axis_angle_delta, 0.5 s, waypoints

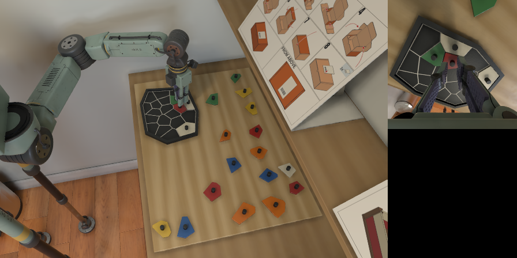R 723 150 69, 1 0 -100, 41 -91 1, 19. Base. Camera 542 -578 859, 19 58 -80, 95 -31 0

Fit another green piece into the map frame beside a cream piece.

position: 12.5 0.1 -0.3; rotation: 0.26 -0.37 0.89 19.5; gripper: 2.7
base: 0.0 0.0 0.0
